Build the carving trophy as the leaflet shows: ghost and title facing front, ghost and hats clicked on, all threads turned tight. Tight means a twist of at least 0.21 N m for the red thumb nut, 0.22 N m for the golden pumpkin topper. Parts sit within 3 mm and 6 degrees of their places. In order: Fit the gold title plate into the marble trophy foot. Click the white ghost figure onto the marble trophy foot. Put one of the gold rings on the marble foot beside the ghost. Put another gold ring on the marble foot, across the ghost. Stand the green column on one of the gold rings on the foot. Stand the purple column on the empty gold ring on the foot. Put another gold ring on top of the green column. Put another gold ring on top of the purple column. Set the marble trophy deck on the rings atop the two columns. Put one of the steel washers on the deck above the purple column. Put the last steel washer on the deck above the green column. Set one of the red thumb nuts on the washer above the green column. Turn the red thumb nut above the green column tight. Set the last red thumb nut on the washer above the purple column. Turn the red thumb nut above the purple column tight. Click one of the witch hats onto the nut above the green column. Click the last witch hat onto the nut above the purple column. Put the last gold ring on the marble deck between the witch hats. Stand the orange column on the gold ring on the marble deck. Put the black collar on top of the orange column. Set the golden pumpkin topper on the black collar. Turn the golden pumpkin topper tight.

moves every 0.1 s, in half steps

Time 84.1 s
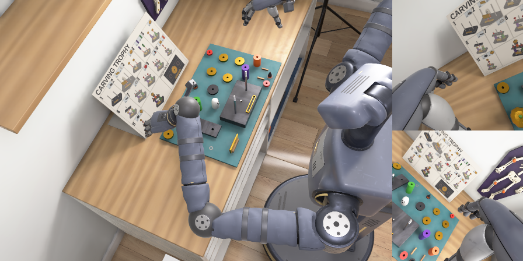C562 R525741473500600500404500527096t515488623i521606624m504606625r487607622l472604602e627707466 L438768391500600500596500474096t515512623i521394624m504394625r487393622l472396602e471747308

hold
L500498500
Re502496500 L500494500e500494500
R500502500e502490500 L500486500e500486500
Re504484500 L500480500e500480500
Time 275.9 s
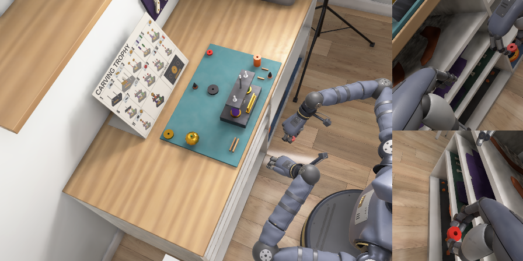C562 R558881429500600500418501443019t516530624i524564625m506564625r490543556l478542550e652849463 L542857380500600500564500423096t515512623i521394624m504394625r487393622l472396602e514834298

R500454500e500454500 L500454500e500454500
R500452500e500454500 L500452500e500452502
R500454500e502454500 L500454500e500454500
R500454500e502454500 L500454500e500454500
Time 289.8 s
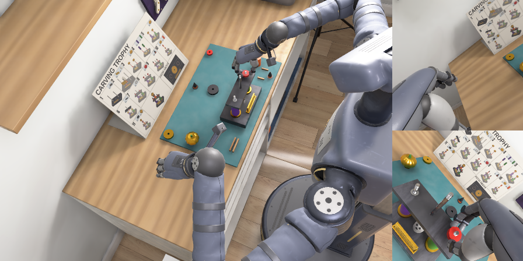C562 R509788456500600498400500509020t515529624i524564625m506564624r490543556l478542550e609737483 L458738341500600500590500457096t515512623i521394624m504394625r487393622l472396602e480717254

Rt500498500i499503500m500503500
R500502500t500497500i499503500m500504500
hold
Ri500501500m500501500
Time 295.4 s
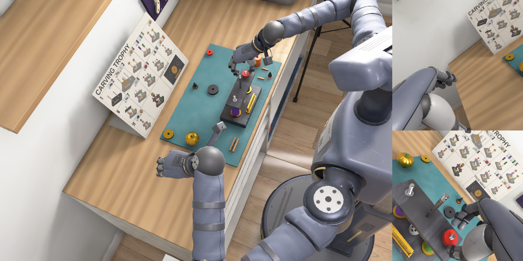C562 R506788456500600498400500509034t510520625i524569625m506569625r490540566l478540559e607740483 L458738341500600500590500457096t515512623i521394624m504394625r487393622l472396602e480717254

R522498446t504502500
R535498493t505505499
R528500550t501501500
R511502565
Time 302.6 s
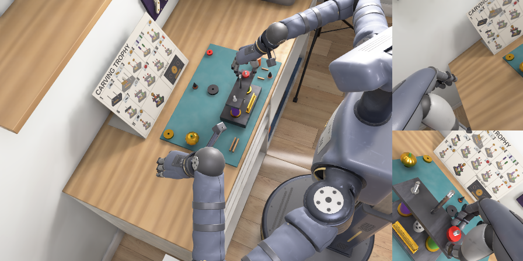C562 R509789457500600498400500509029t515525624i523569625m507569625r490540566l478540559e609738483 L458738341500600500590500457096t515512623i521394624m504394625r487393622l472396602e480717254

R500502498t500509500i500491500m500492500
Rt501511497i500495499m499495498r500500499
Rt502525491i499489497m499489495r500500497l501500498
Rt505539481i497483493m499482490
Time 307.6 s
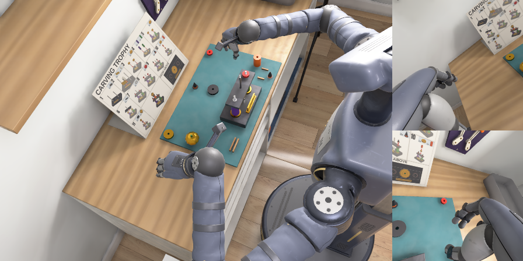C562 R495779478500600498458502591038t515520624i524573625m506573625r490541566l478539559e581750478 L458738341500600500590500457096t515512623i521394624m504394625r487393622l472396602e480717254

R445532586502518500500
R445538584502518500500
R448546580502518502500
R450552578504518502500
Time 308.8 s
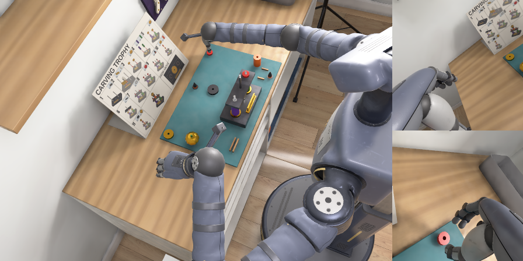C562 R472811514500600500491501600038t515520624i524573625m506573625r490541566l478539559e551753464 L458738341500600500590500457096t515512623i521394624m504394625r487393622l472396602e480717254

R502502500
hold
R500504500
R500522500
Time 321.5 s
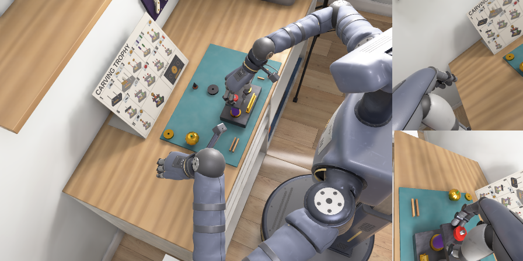C562 R499788431498600498410498457033t515525624i524571626m507575627r490541566l478539560e591748480 L458738340500600500590500457096t515512623i521394624m504394625r487393622l472396602e480717253

R456502529m499493498
R473502480i499494499m500498500
R507498436i500498500
R535498438m500501500
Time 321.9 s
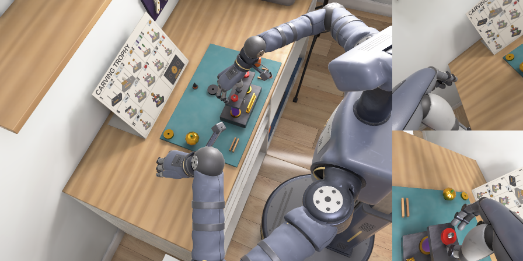C562 R494788430499600498409498458033t511521625i524569625m506569625r490541566l478539560e586750479 L457738341500600500590500457096t515512623i521394624m504394625r487393622l472396602e480717254

R546498471
R528500524t503503499
R493502566t501501500
R465502564
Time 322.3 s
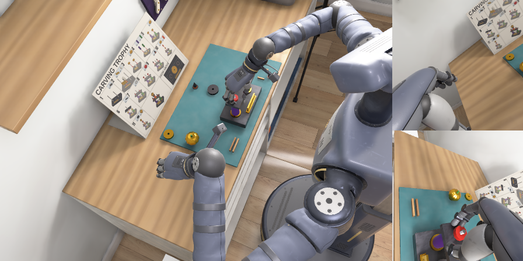C562 R499788431498600498410498457033t515524624i524570626m507575626r490541566l478539560e591748480 L458738340500600500590500457096t515512623i521394624m504394625r487393622l472396602e480717254

R454502531m499493499
R471502482i498495499
R507500436m500499500
R537498437e504504498
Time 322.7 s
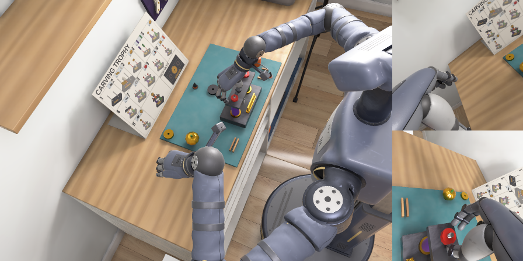C562 R494789430499600499409498458033t511521625i523569625m506569625r490541566l478539560e586750479 L457738341500600500590500457096t515512623i521394624m504394625r487393622l472396602e480717254

R548498470t505504499
R528500524m500501500
R491502566i501501500
R473502558
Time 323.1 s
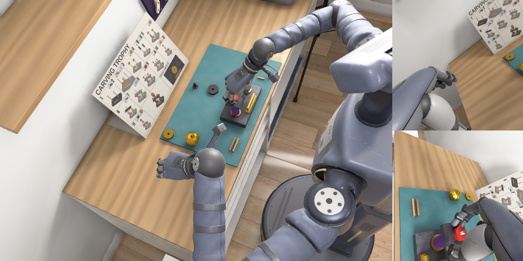C562 R499788431498600498410498457033t516525624i524570626m507575626r490541566l478539560e591747481 L458738340500600500590500457096t515512623i521394624m504394625r487393622l472396602e480717254

R481502511i500499500m499493499
R494500477t499499500m500498499
R502498480i499496500m500499500
R501498492i500499500
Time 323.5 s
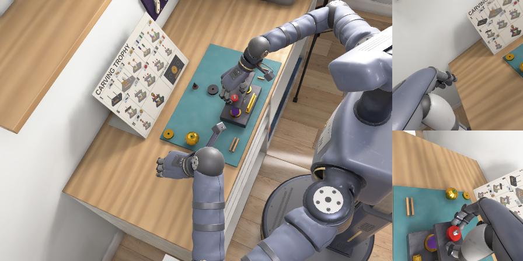C562 R497788431499600498410498457030t515524624i524569626m506569625r490541566l478539560e588748480 L458738341500600500590500457096t515512623i521394624m504394625r487393622l472396602e480717254

hold
hold
R500500502
R502500498
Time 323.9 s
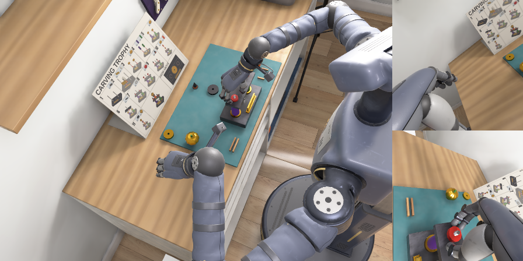C562 R496788430499600498409498458030t515524624i524569626m506569625r490541566l478539560e588749480 L458738341500600500590500457096t515512623i521394624m504394625r487393622l472396602e480717254

R505500488
R511502481
R519502483
R522502496
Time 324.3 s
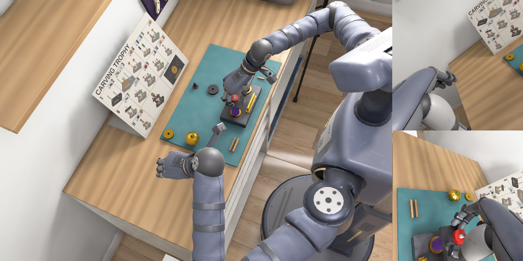C562 R499789427499600498409498458030t515524624i524569626m506569626r490541566l478539560e589749480 L458738341500600500590500457096t515512623i521394624m504394625r487393622l472396602e480717254

R502500532
R477500562
R460500547m499494498
R459502507
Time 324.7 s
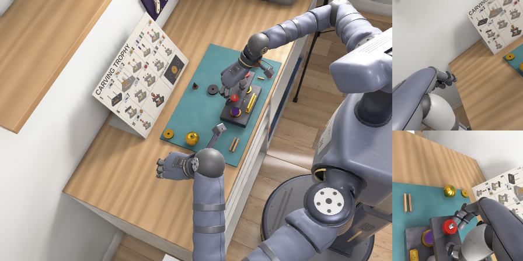C562 R495789435499600498410498457031t515524624i525572626m506569625r490541566l478539560e589747481 L458738340500600500590500457096t515512623i521394624m504394625r487393622l472396602e480717253

R487500457i499497499m500499500
R521498433m500501500
R544498455
R544500495t506506500i500501500
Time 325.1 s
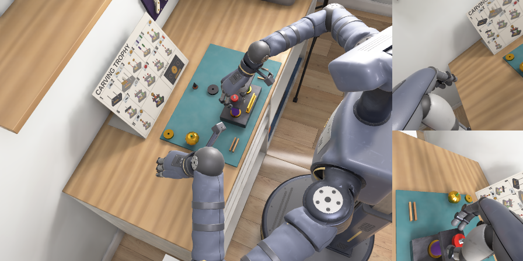C562 R497789426499600498410498457032t513522624i524568625m506569625r490541566l478539560e587750479 L458738341500600500590500457096t515512623i521394624m504394625r487393622l472396602e480717254

R512500547t502503500
R477502570t501501500
R456502551m499494499
R459502507
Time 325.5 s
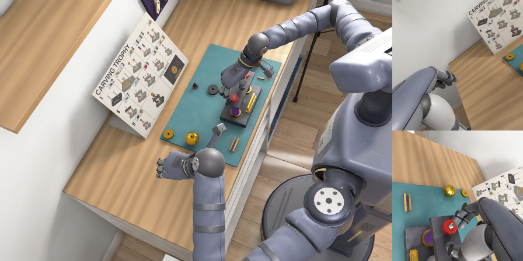C562 R495789435499600498410498457031t515525624i524572625m506570625r490541566l478539560e589748481 L458738341500600500590500457096t515512623i521394624m504394625r487393622l472396602e480717253

R489500457i499497500m500499500
R523498432i500499500
R544498453
R542498495
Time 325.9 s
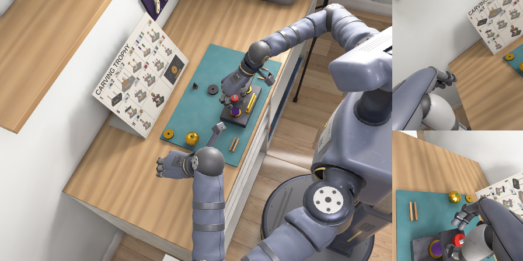C562 R498789426499600498410498457031t514523624i524569625m506569625r490541566l478539560e587750479 L458738341500600500590500457096t515512623i521394624m504394625r487393622l472396602e480717254

R510500547
R477502570
R456504553
R459502509m500496499
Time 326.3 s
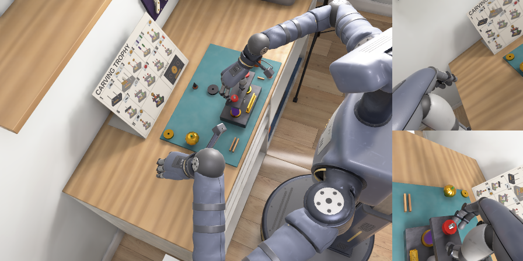C562 R495789435499600498410498457032t515524624i524571626m506570625r490541566l478539560e589748480 L458738341500600500590500457096t515512623i521394624m504394625r487393622l472396602e480717253

R489500455m500499500
R523498432
R544498453t501501500
R542498495t504505500
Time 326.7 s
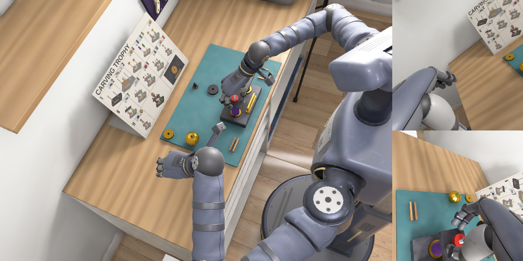C562 R498789426499600498410498457031t514523624i524569625m506569625r490541566l478539560e587750479 L458738341500600500590500457096t515512623i521394624m504394625r487393622l472396602e480717254

R510502547
R477502570
R458502551
R459502509e462504495
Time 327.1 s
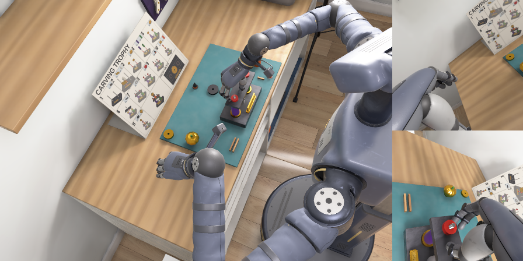C562 R495789435499600498410498457031t515525624i524571626m506570625r490541566l478539560e589748480 L458738341500600500590500457096t515512623i521394624m504394625r487393622l472396602e480717253

R489500457
R523496432
R542498453t501500500
R540500495t505504500
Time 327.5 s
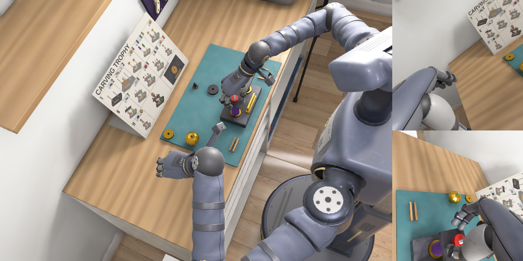C562 R498789426499600498410498457031t514523625i524569625m506569625r490541566l478539560e587750479 L458738341500600500590500457096t515512623i521394624m504394625r487393622l472396602e480717254

R510502547t501501500
R477502570
R458502551
R459500509
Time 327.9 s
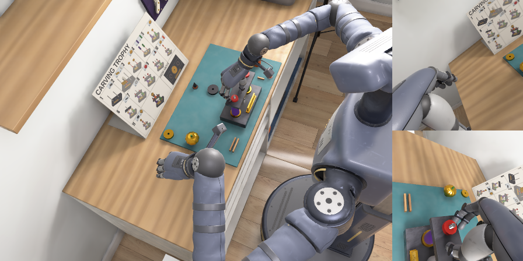C562 R495789435499600498410498457031t515524625i524571626m506570625r490541566l478539560e589747481 L458738341500600500590500457096t515512623i521394624m504394625r487393622l472396602e480717253

R489498457
R523498432
R544498453
R540500495t504506499
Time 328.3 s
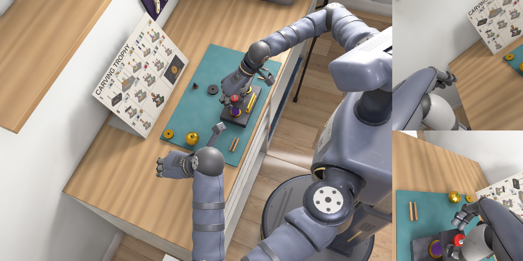C562 R498789426499600498410498457032t514523625i524569625m506569625r490541566l478539560e587750479 L458738341500600500590500457096t515512623i521394624m504394625r487393622l472396602e480717254

R510502547t501502500
R477502570
R458502551
R459500511m500496499
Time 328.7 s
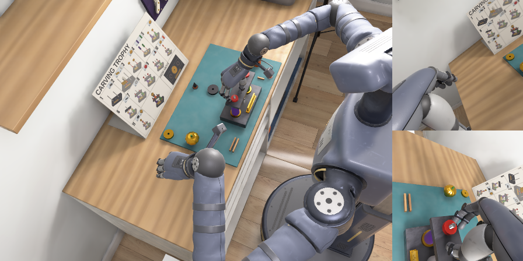C562 R495789435499600498410498457031t515524625i524571626m506570625r490541566l478539560e589747481 L458738341500600500590500457096t515512623i521394624m504394625r487393622l472396602e480717253

R489500457
R519498433
R525498468
R513498511t507505499
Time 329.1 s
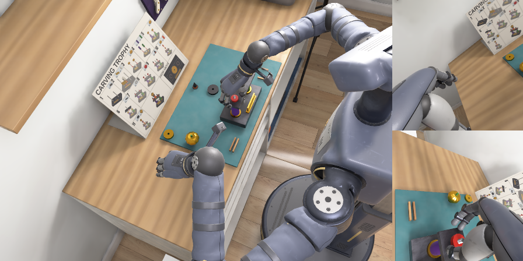C562 R496789427499600498410498457032t514522625i524569625m507569625r490541566l478539560e586750479 L458738341500600500590500457096t515512623i521394624m504394625r487393622l472396602e480717254

R502500528t502503499
hold
hold
hold
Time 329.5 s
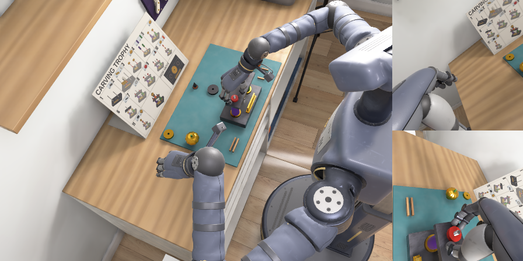C562 R496789431499600498410498457029t516525624i524569625m507569625r490541566l478539560e588749480 L458738341500600500590500457096t515512623i521394624m504394625r487393622l472396602e480717254

R502498500t499499500
hold
Rt500498500i500501500m500502500
R500502500
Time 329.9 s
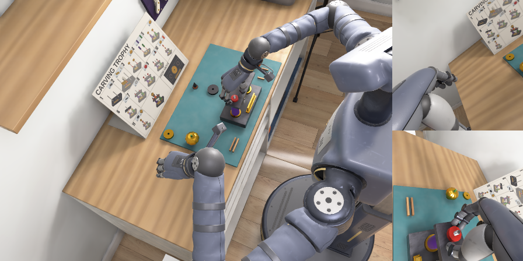C562 R496789431499600498410498457030t515524624i524569625m507569625r490541566l478539560e588748480 L458738341500600500590500457096t515512623i521394624m504394625r487393622l472396602e480717254

R500502500500488500500
R500500498500464500500i500501500
R500500500500448500500
R500500500500442500500
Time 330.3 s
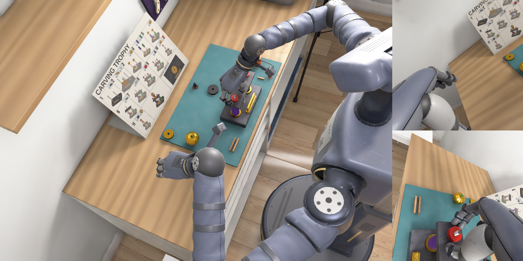C562 R497789430499600498421498439033t515523624i524571625m507571625r490541566l478539560e587747480 L458738341500600500590500457096t515512623i521394624m504394625r487393622l472396602e480717254

R500500500500454502500
R500498498500476502500
hold
hold
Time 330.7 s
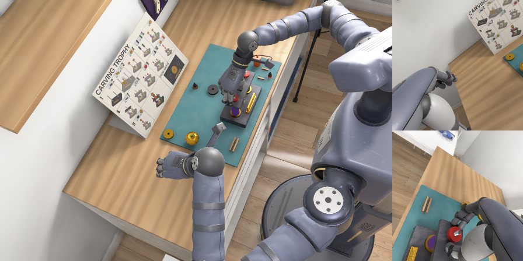C562 R496789430499600498436498423033t515523624i524571625m507571625r490541566l478539560e584747480 L458738341500600500590500457096t515512623i521394624m504394625r487393622l472396602e480717254

hold
hold
R500502502
hold
R500502500
